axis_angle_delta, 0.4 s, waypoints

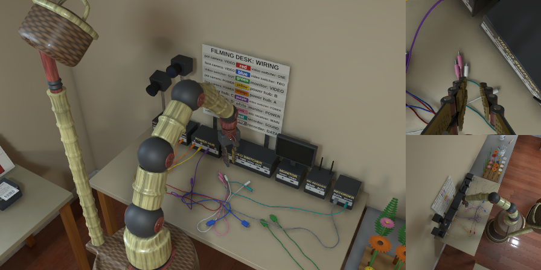R 663 13 987, 5 -4 -100, 80 -60 6, 24. Base. Camera -595 -626 2271, 66 41 -63, 52 -85 -1

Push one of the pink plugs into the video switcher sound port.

position: -0.4 4.4 -2.0; rotation: 0.37 0.50 0.78 5.4
base: 0.0 0.0 0.0
